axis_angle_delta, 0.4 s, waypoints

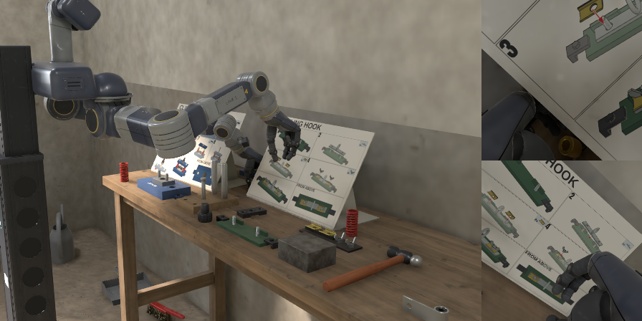R 501 -420 203, 0 0 -100, 100 0 0, 24, tips 15 27 124, 24 66 126, 6 66 125, -10 41 66, -21 39 60. L 652 -102 29, 0 0 -100, -99 17 0, 39, tips 15 -20 124, 24 -74 125, 6 -74 125, -10 -40 66, -21 -39 60. Base. Camera -437 -1570 526, 56 80 -22, 82 -57 0

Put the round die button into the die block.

right position: 0.0 0.0 0.0; gripper: 2.4; thumb: 0.0 0.0 0.0; index: 0.0 0.0 0.0; middle: 0.0 0.0 0.1; ring: 0.0 0.0 0.0; little: 0.0 0.0 0.0
left position: 0.0 0.0 0.0; gripper: 3.0; thumb: 0.0 -0.5 0.0; index: 0.0 0.4 0.0; middle: 0.0 0.3 0.0; ring: 0.0 0.0 0.1; little: 0.1 0.0 0.0
base: 0.0 0.0 0.0
